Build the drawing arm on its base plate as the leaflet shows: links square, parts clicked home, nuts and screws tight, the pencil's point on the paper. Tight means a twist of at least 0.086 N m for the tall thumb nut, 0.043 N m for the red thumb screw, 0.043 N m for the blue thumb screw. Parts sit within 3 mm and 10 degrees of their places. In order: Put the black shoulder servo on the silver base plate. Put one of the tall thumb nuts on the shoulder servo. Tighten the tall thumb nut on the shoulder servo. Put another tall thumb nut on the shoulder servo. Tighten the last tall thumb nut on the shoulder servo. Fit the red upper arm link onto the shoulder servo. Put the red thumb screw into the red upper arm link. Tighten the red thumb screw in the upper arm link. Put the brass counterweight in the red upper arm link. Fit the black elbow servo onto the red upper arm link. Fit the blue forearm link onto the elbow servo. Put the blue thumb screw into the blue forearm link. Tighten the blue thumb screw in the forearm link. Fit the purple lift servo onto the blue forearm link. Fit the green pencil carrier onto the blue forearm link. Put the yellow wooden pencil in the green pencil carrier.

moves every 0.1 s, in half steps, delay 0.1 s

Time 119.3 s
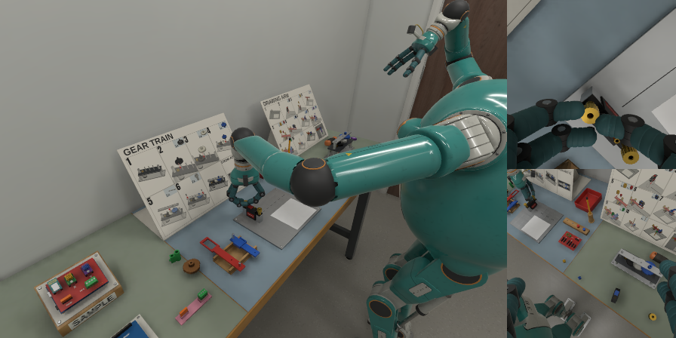C531 R633546499438578496506509599126t500425646i512574647m488574647e715544540 L492633421500600500600500501003t500512629i512486631m488497627e529570356

L490502499500610500500
L490502502500602500500
L492502501500562500500
L494502500500522500500
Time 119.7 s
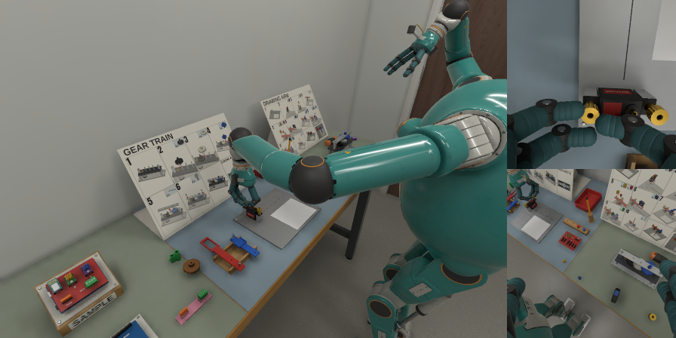C531 R633546499438578496506509599126t500425646i512574647m488574647e715544540 L491633421500600500565500424003t500512629i512486631m488497627e529570357

hold
hold
L497500497502476501500t500495497i500505498
L497500497502450501500t500498499i500502499
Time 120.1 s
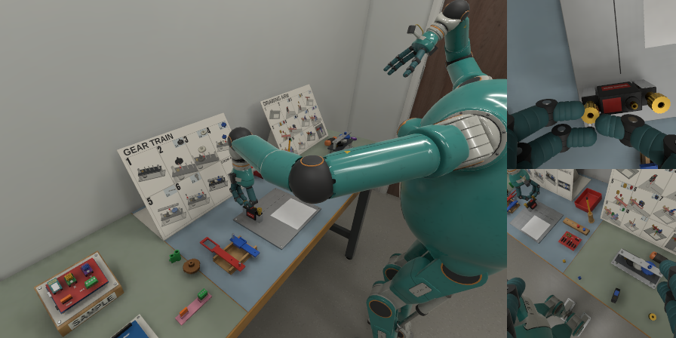C531 R633546499438578496506509599126t500425646i512574647m488574647e715544540 L491633421500600500562499421003t500512629i512486631m488497627e529570357

L500500497500422500500t500501500i500499500m500499500
L501500496500396500500t500502500i500498500m500498500
L504500498499384502500t500504500i500496500m500496500
L504500501497384500500t500505500i500495500m500495500
